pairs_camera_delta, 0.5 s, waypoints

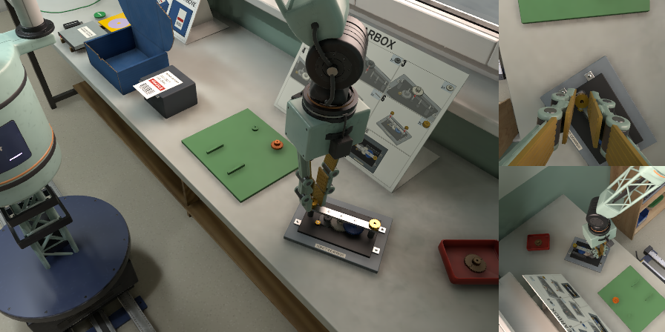R 133 63 876, 0 69 72, 91 -30 28, 20. Camera 757, 0 -69 -72

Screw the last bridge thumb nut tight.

position x=+0 y=+0 z=+0 rotation rx=+0.1 ry=+19.3 rz=+20.2 grip=-6
